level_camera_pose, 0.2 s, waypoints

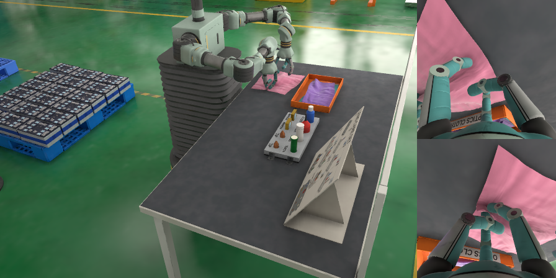R 243 972 1817, 1 100 0, 55 0 83, 12, tips 0 24 112, 9 5 147, -7 2 146. L 362 970 1994, -1 100 0, 51 0 86, 53, tips 0 -25 111, 32 -19 147, -36 -21 146. Base. Camera 990, -5 58 81, 100 9 0
R561743704501600500555500583012t500500500i500500500m500500500 L590742748499600500551500586053t500500500i500500500m500500500 B500500500

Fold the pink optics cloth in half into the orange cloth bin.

R561743704501600500555500583000t500500502i496499498m502501499 L590742748499600500551500586058t500500499i505497500m498499500
